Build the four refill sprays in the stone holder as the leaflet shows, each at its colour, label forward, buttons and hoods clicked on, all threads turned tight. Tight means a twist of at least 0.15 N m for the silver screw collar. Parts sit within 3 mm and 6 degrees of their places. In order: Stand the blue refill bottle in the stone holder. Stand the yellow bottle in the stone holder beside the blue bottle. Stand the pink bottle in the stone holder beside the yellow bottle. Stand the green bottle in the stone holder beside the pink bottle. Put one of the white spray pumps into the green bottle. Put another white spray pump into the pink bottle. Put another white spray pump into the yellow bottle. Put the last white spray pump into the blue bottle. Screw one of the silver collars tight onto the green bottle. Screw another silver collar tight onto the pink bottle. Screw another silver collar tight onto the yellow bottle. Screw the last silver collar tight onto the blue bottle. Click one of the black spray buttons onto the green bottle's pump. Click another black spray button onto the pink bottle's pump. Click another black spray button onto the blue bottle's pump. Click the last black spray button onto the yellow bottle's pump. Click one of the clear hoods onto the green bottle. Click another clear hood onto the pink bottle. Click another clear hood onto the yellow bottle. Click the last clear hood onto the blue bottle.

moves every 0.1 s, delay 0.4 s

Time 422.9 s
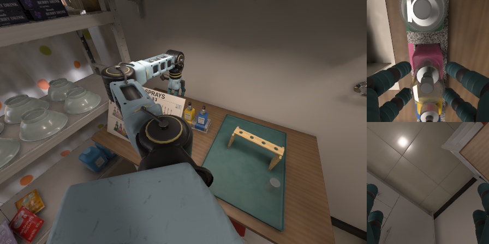C544 R630560206500600500479500598112t519434631i519566631m481566631r481434631e577519152 L493612407500600498548501588038t518527632i519473631m481473631r481527631e455551341 E577545

L501448497499501500500
L509442491499502500500e504495502
L519445482500504500500e503494501
L533461471500507500500e502492501
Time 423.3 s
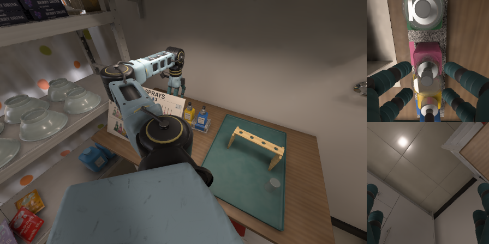C544 R630560206500600500479500598112t519434631i519566631m481566631r481434631e577519152 L493606407500600498548501588036t518526631i519474631m481474631r481526631e455550341 E577545

L544480462500509500500e502492501
L550498457500511500500
L552510456499511499500
L552516455499511499500
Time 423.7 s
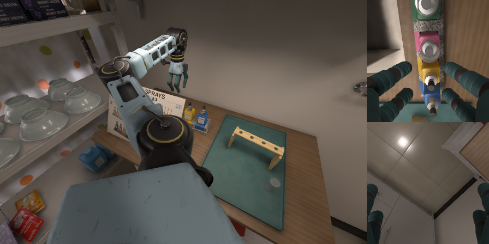C544 R630560206500600500479500598112t519434631i519566631m481566631r481434631e577519152 L497589404501600499551501586036t518526631i519474631m481474631r481526631e455548342 E577545

L552518455499511499500
L552518454499511499500
L552518454499510499500
L551518452499510499500
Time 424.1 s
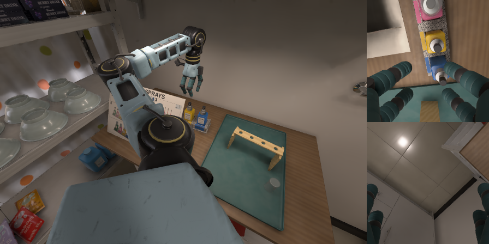C544 R630560206500600500479500598112t519434631i519566631m481566631r481434631e577519152 L514588390500600499561501579036t518526631i519474631m481474631r481526631e455546342 E577545

L550518451500511499500
L548518450500511499500
L546518449500511499500
L545518447499511499500
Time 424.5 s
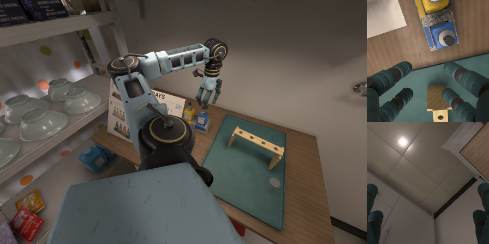C544 R630560206500600500479500598112t519434631i519566631m481566631r481434631e577519152 L534596373500600499571501570036t518526631i519474631m481474631r481526631e463546346 E577545

L544518446499511499500
L543518445500511499500
L541518444500511499500
L539518443500511499500
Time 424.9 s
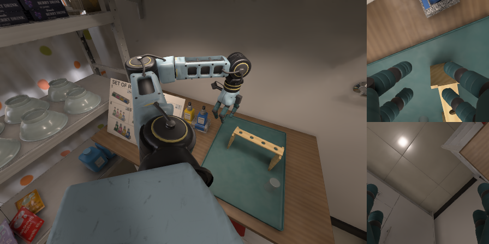C544 R630560206500600500479500598112t519434631i519566631m481566631r481434631e577519152 L548601359500600499579500562036t518526631i519474631m481474631r481526631e471547350 E577545

L538517442499510499500
L538517443500510499500e556512497
L538518443500510500500
L537518443500511499500
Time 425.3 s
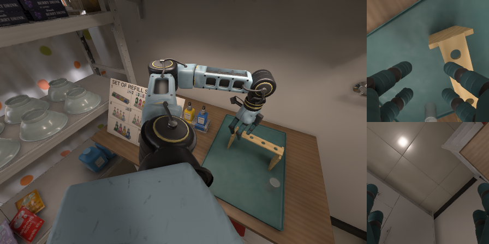C544 R630560206500600500479500598112t519434631i519566631m481566631r481434631e577519152 L563608340500600499586500551036t518526631i519474631m481474631r481526631e485551353 E577545

L536519445500510499500
L532520451500509499500
L526520459500508499500
L518520470500506499500
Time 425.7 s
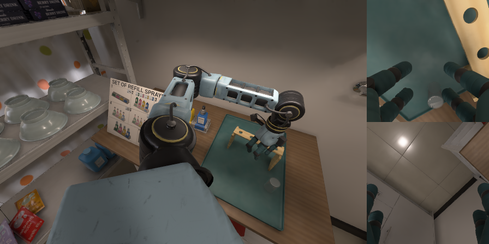C544 R630560206500600500479500598112t519434631i519566631m481566631r481434631e577519152 L577614321499600500592501540036t518526631i519474631m481474631r481526631e504555352 E577545

L511518480
L506512490
hold
hold
